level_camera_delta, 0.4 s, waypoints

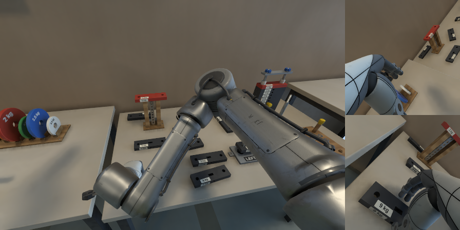R -137 536 293, 9 100 1, -9 0 100, 53, tips 13 17 134, 25 87 136, 7 86 136, -11 44 71. L -501 139 302, 0 100 0, -24 0 -97, 104, tips 9 10 133, 25 -112 135, 7 -113 135, -11 -113 131. Base. Head -11 36. Camera 567, 0 59 81, 100 0 0

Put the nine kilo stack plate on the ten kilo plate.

R500514500500500500504t500497500i501501500m500502500r500500500 L500500500 B500500500
